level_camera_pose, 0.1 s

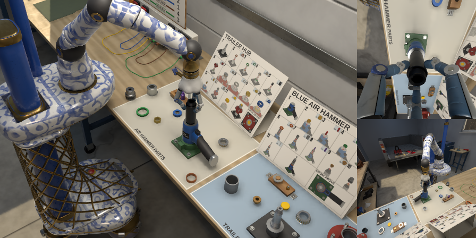R 52 1011 1167, 2 100 0, 98 -2 18, 36, tips 0 -25 145, 23 14 146, -23 14 146. Base. Camera 1231, 0 68 73, 100 0 0
R513753542502600500598498518036t500500500i500500500m500500500 B500500500

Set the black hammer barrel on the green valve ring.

R513753542502600500599498517021t501510495i483491492m518490491
